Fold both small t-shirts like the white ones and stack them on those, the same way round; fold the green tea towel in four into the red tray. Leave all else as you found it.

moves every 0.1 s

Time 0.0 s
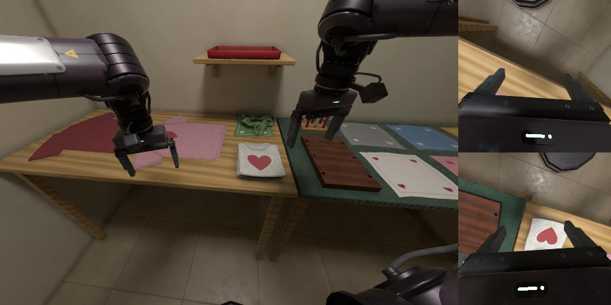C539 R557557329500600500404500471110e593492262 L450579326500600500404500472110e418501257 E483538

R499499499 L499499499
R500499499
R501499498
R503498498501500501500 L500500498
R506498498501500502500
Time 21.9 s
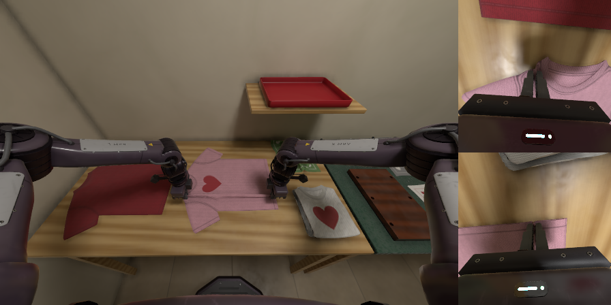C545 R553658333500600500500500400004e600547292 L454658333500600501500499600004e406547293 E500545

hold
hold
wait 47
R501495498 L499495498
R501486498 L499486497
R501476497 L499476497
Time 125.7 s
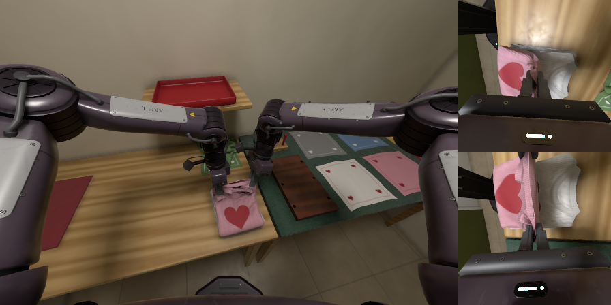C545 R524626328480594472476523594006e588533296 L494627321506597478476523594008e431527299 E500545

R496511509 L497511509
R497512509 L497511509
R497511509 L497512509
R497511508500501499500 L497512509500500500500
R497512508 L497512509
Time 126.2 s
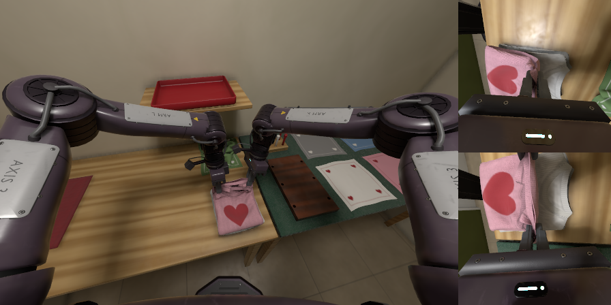C545 R523633334480594472477523595006e583537299 L493634326506597478477523594008e434531301 E500545

R497513508500500500500 L497512508499500500500
R498513508 L497512508
R498512508499500500500 L498513507
R498512507 L497513506
R497512505 L497512505
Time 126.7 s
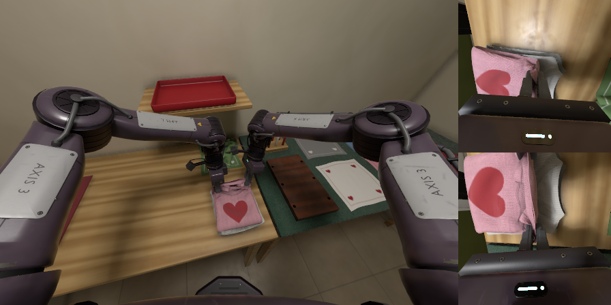C545 R522641338480594471477524594006e576542301 L491641331506597477477524594008e437536302 E500545

R498510503 L498510504
R499507502 L499507503
R499505501501500500514 L499505502500500500512
R500503500 L499503500501500500500
R500501499502500500528 L499501499502500500526
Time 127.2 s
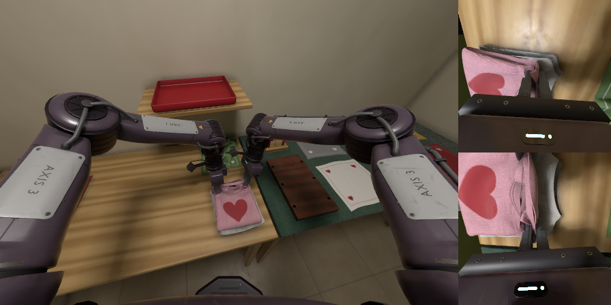C545 R521644340480594472477523594006e574544302 L491645332506597478477523595018e438539303 E500545

R500500499503499501500 L499500499503499501500
R500500499504499501535 L500499499504499501521e503497500
R501499498505500501500 L500499499506500501500
R500499498506501502500 L500499498506500502500
L500500498504500501500
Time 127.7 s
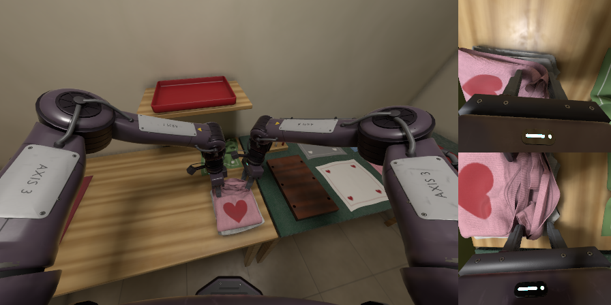C545 R521645340478595479476515596046e580544301 L491645332504599485476515596046e437537302 E500545

R500499499502500500500
hold
R500499499500500500500
hold
hold
hold
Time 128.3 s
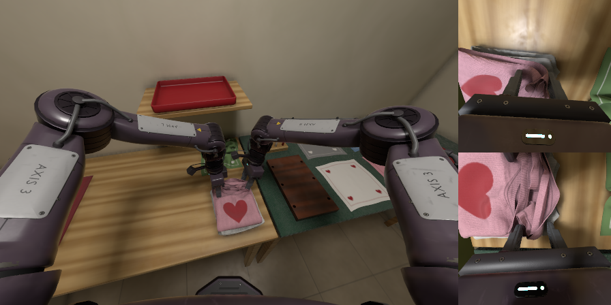C545 R521644340478596481476514596046e580544300 L491645332504599487476514596046e436537302 E500545

L500499499
hold
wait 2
R500495496502500502514 L501498499502500501506
R500491494503500504528 L502497499504500501514
R500491492505500504500 L502497498505500501500
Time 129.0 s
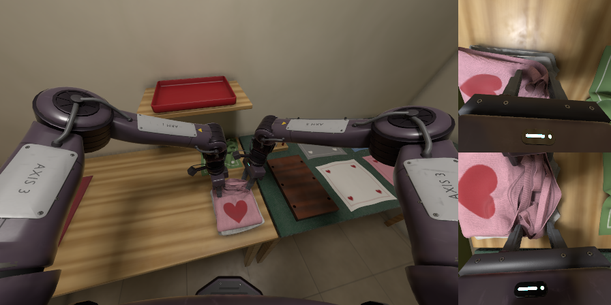C545 R521642339475595484476510597046e584543299 L492645332503600490476510597046e437536302 E500545

R498496492506500503500 L502498499506500501500
R498502494505500502500 L501500499506500501500
R498506496504500501500 L500502499505500501500
R498508498504500501500 L500503499504500501500
R498507499503500501495 L499503500
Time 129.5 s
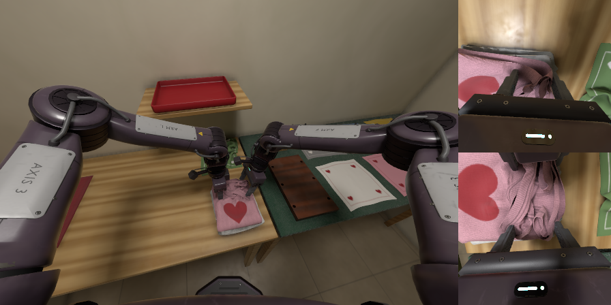C545 R520644337472596492476501597074e590544297 L492645333501600499476501597060e436535302 E500545

R499504504 L498502503501500501500
R497502510500500500490 L498501507501500500497
R496502514 L497501510
R496501515501500500490 L496501513500500500492
R496500514502500500490 L496500513501500501500
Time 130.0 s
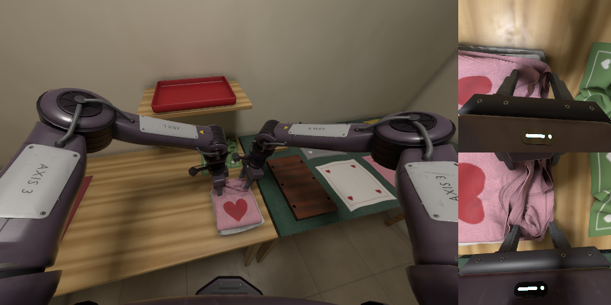C545 R519646343472596493476500597054e586545299 L491646338500600500476500597056e438537303 E500545

R496500513502500500495 L496500512502500501500
R496500513502500501500 L496500512503500501497
R496500513503500501492 L496500512503500500492
R496500513503501500500 L496501512503500500500
R496500512503501500496 L495501513503500501497
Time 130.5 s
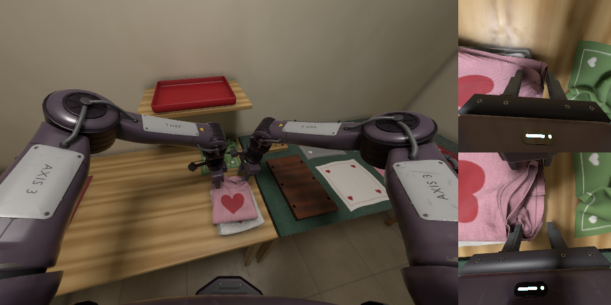C545 R517646351471596497476496597042e582546300 L489646345499600504476496597042e439537303 E500545

R496499510503500501500 L496500511503500501500
R498499509 L497500509503500501500
R498496506502500501500 L498497507503500501500
R499491503503500500500 L498492504
R501483498502500500500 L499484498502500500500
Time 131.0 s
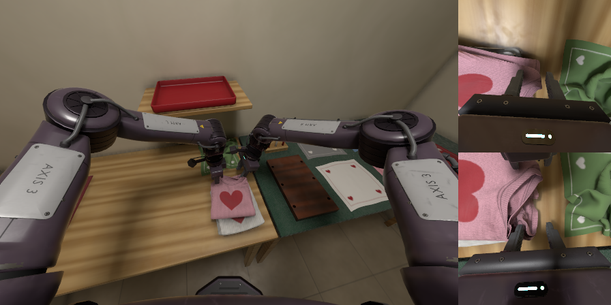C545 R516643355470595501476491597042e581546300 L488644349498600508476492597041e439536302 E500545

R503477492 L501478491
R506475485498500500500 L503475484499500500500
R508476479496500499500 L504476478496500499500
R510482473495500498500 L506482473494500498500
R511487471494500498500 L506488471494500499500
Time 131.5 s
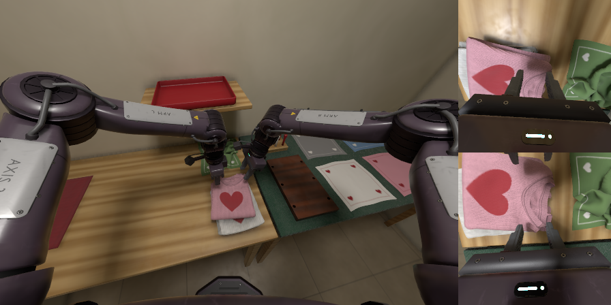C545 R520632345471596496476497597042e589539297 L490633339500600502476498597041e434530300 E500545

R506493481 L504493480
R502498493498500500500
R500500499
hold
hold
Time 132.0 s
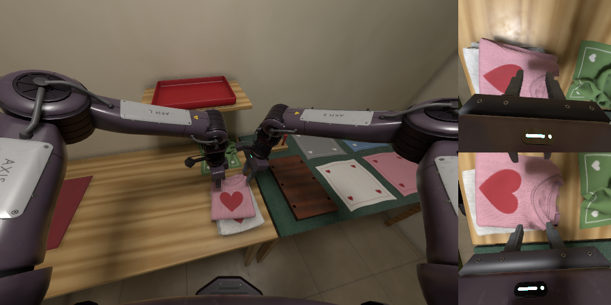C545 R521631342472596493476500597042e591538295 L491632335500600501476499597041e434529300 E500545

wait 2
R501499498
hold
R500499499
hold
R499499499
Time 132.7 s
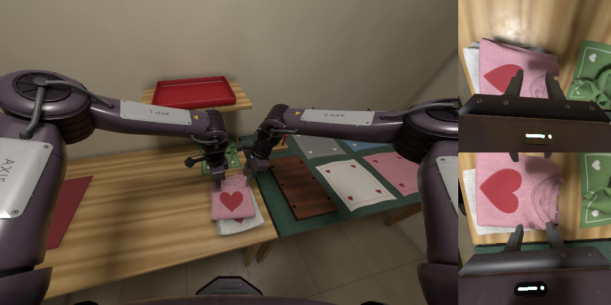C545 R522631342472596493476500597042e591538295 L491632335500600501476499597041e433529300 E500545

R500499496 L500499496
R500499491501501500500 L502500492500501500500
R501499485502503501500 L503500487501502500500e501497499
R502499479502503501500 L504500481502503500500
R503500476502504501500 L505500479503504500500
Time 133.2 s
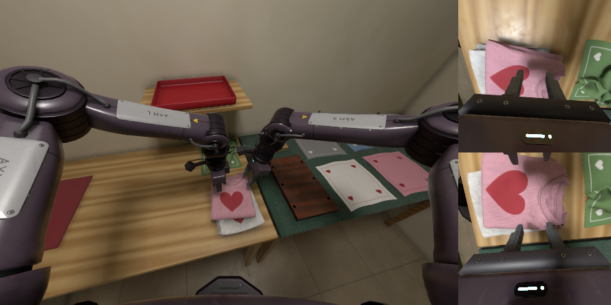C545 R522631336471595496479498598042e596538292 L492632330500600502479498598041e433527299 E500545

R502500475503504501500 L505500479503504500500
R502501476503504501500 L504501479503504501500
R502501477502504501500 L503501479503504501500
R502502475502504501500e513501490 L503502479503504500500
R502502473503503501500 L503502478503504500500
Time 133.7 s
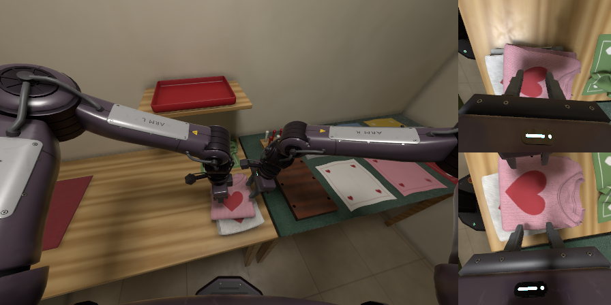C545 R524631323469595503487492599042e606539286 L495632319499600508487492599041e432527299 E500545

R501503472503503501500 L502503476503504500500e504498500
R502506471503504500500 L501505476503503501500
R502508474504504500500 L500508478503503501500
R501509480504503500500 L500509483503504500500
R500512488503502500500 L500512489503503500500
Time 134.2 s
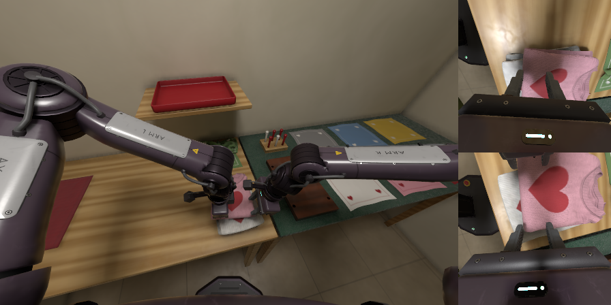C545 R524635310468594512494485599042e612542281 L495636308499599514494486599041e434527300 E500545

R499517495502501500500 L500517495503502500500
R499520499502501500500 L499520499
R500519499 L499519500501500500500
R499515499 L499515499
R499511499 L499511499e505505502
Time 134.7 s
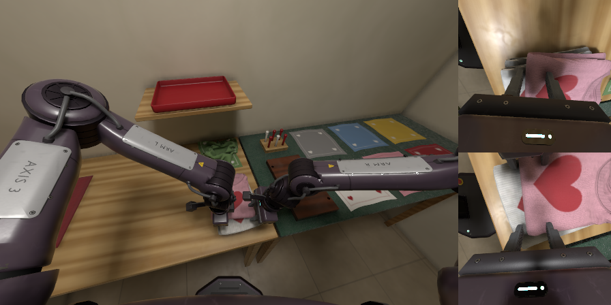C545 R525645308469594515495483598042e612547282 L496646307499599517495483598041e437533302 E500545

R500506499 L499507499
R500502499
hold
hold
hold
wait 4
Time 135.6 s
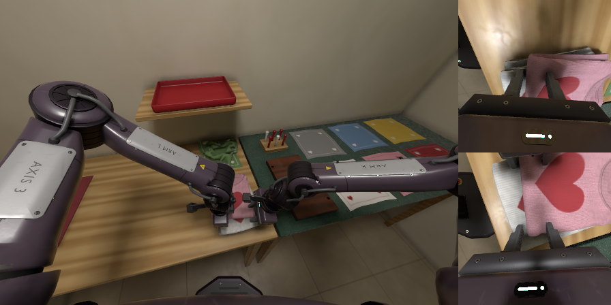C545 R525647309469594515495483598042e611548283 L496647308499598518495482598042e438534303 E500545

hold
L499501498
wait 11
R499499499500500500495 L498501498499500500495
hold
hold
hold
hold
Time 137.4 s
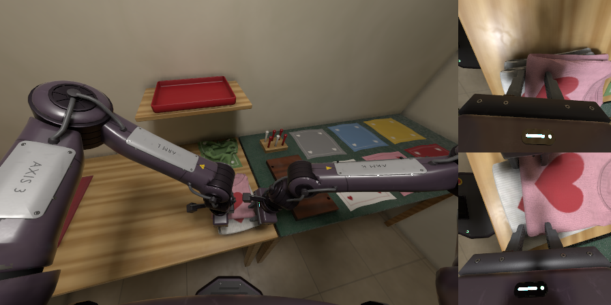C545 R525647309469594515495483598038e612548283 L496647308500598518495482598037e438534302 E500545

hold
R499500499500500500495 L498501497499500500495
R499500500 L498501498
R499500501501500500495 L499501499500500500493
R499499501 L499501500
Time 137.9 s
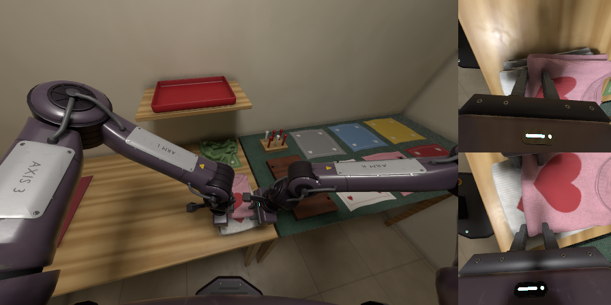C545 R525647309468594516495482598028e612548283 L496647308500598519495481598026e438533302 E500545

R499499501501500500493 L499502500500500501496
R499499502 L498501501
R499500503501500500496 L498501501500500500493
R499500503
R499499502501500500494 L498502501500500500494
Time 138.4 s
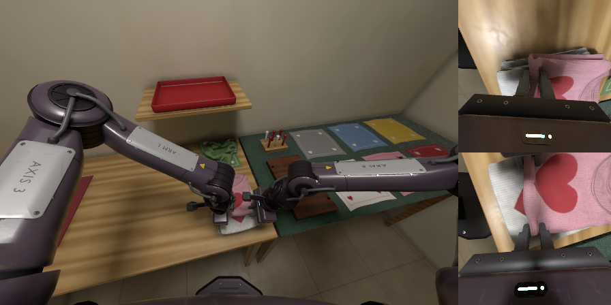C545 R524647310468593517495481598018e611548283 L496647309499598520495480598017e438533303 E500545

R499499503 L499501502
R499500503501500500494 L499501503500500500493
R499500502501500500494 L498502503501500500493
R500499502 L498502503501500500495
R500499502501500500500 L499502503
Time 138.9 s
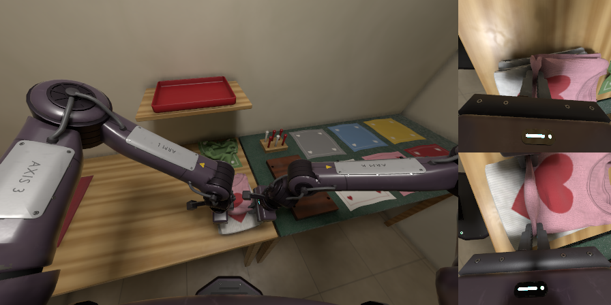C545 R524646312468593518495479598008e612548283 L496647311499598521496479598007e438533303 E500545

R499500502 L499502502501499500500
R499501501501500500500
L499502501501500500500
hold
hold
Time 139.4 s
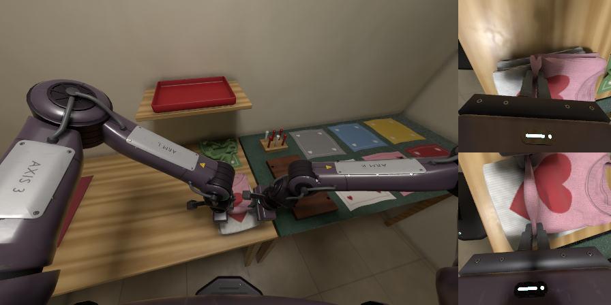C545 R524646313468593520495478597008e612549283 L496646311499597522496478597007e438533303 E500545

hold
R501498499 L500501499500499500500
R502496498501499499500 L501499497500498500500
R502496496501497499500 L503498495500497500500
R503497495500496500500 L504499492500497500500
R505498494500496500500 L506499490500496500500
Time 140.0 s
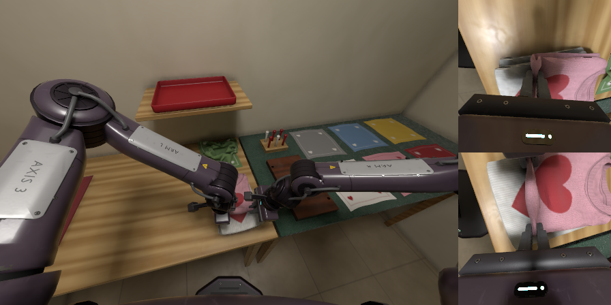C545 R526645311467593519492477597008e613548281 L497646309498597522492478597007e440533302 E500545

R506499494500496500500 L506499489500495500500
R505499495500496500500 L506500489500496500500
R505499495500495500500 L506500489500496500500
R505500494500495500500 L505500490500496500500
R504501494500496500500 L505500490500496499500
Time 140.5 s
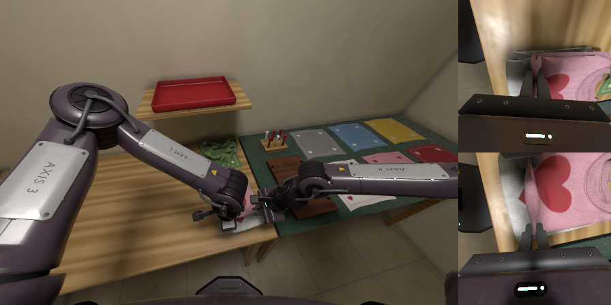C545 R529645309465592516484477596008e617548277 L500646304496597522484477596007e445535303 E500545

R504501495500497499500 L505501490500496499500
R504500495500496499500 L505502490500496500500
R504501495500496500500e502497497 L504502491500496500500
R503501495500497500500 L504501492499497500500
R502500496 L503502493499498500500
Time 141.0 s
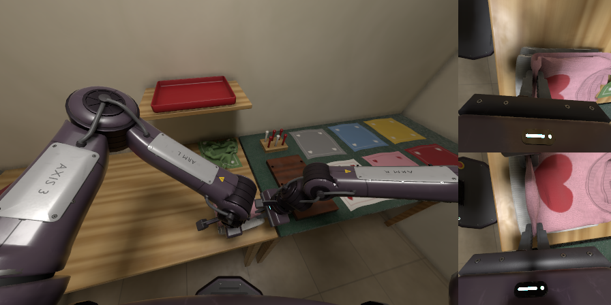C545 R531645307465593514477477595008e618547275 L503646300495597522477477595007e449536303 E500545

R502501497500499500500 L501502495
Le503498499
hold
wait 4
R499500499
hold
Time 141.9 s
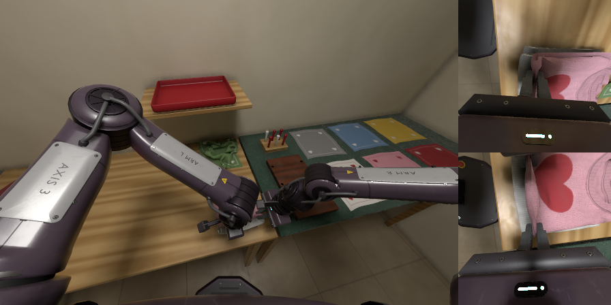C545 R532645306464592513476477594008e619547274 L503646299495597522476477594008e451535303 E500545

hold
R500500497 L500501496
R500500495 L501501494
R500499495
R500499497499500499514 L499501496499500499514
R500500498 L499502497
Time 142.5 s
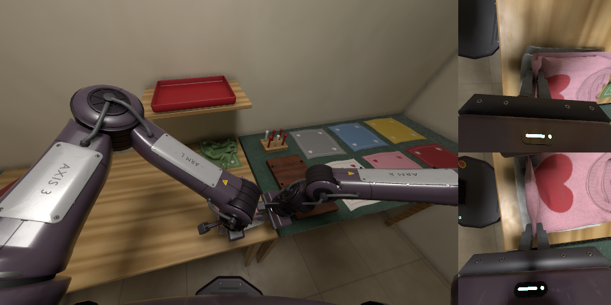C545 R532645305465593513476478595008e619547274 L504646298495597522476477594008e451535303 E500545

R499500498499499499522 L499502497499500500522
R500500496 L500502495498500500500
R500500496499500500510 L500501496499500500520
R500500495 L500500496499500500500
R500500495499500500508 L500501495499500499508
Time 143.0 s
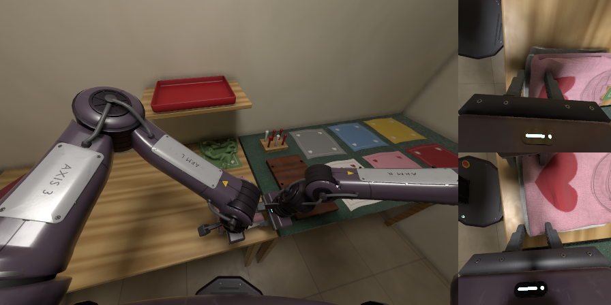C545 R532646304465593511476480595038e619547274 L504646296495598520476479595038e451536303 E500545

R500501494 L500501495
R500501495500500500506 L500501495499500500506
R501500495499500499500 L501501495499500500500
R501500495 L500500495
R500500496 L500500495499500500500
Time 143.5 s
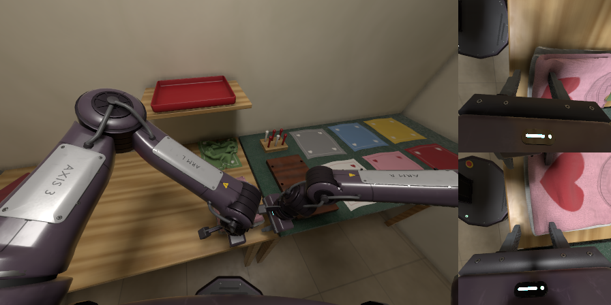C545 R533646301466593510475481595053e619547273 L505647294495598519476481595052e452537303 E500545

R500500496 L500500495
R500499497499500500500 L500500497499500499500
L500500498499500499500
R499496499499500499500 L499497499498500499500
R499492499498500499500 L499492499498500499500
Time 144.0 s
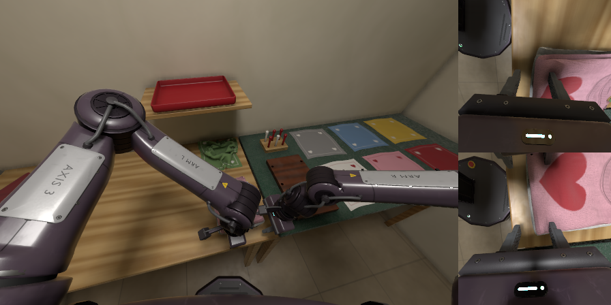C545 R533646300466594508475483595053e620547273 L505646293496599516476483596052e451537304 E500545

R499485499497500499500 L498486498497500499500
R501480499496500499500 L496481498496500499500
R504475500494500499500 L492475497495500499500
R507472501494500498500 L487472496494500499500
R509470502495500498500e501484494 L481471495494500498500e467482492
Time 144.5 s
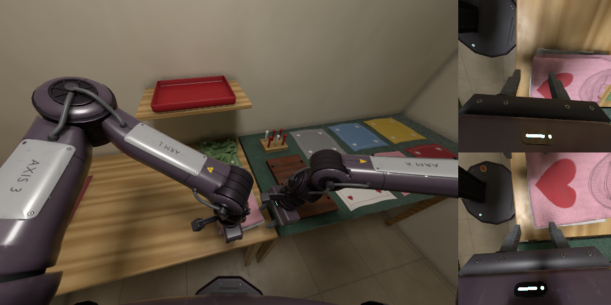C545 R535634300468595500475492597052e620542271 L502635292498600508476492597052e440531302 E500545

R511471502495500499500 L476471493495500499500
R511475502495500499500 L473475492495500499500
R510481501496500499500 L475481492496500499500
R505490501497500499500 L484490495
R501496500499500499500 L494497498499500500500
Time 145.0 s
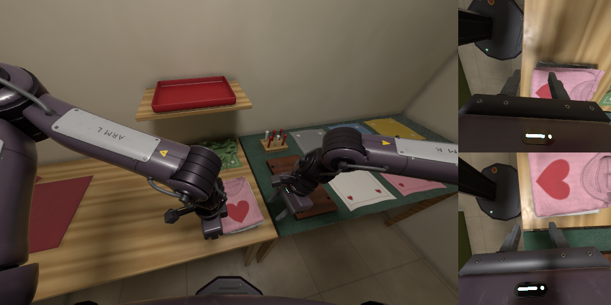C545 R541623302470595493475500597052e622537268 L490624289500600501476499597052e423525297 E500545

hold
R500500499
hold
hold
L499500499
hold
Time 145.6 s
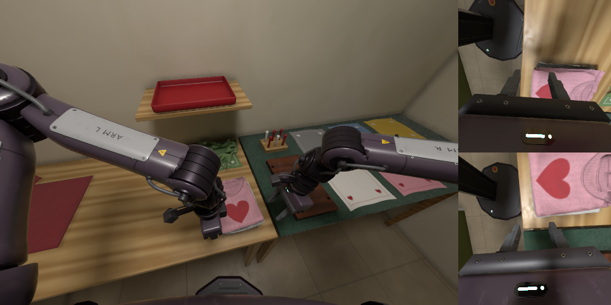C545 R541623302470595492475500597052e622537268 L490624289500600500476500597052e423525296 E500545

hold
hold
L499500499 B500504501
B500511502
B500520503
B501528504
